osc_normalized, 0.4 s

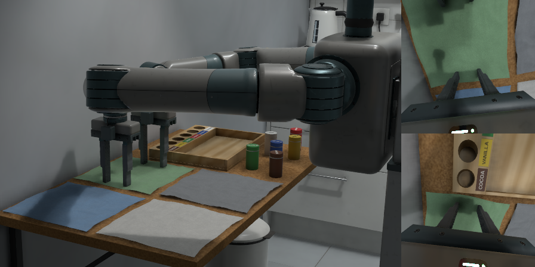R 654 -84 775, -1 0 -100, -100 2 1, 56. L 658 105 773, 0 0 -100, -100 2 0, 56. Base. Camera -316 1546 1365, 43 -86 -26, -89 -45 1

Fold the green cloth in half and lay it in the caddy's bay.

[-0.004, 0.001, -0.013, 0.000, 0.000, 0.000, 0.13, -0.003, 0.003, -0.014, 0.000, 0.000, 0.000, 0.13, 0.000, 0.000, 0.000]
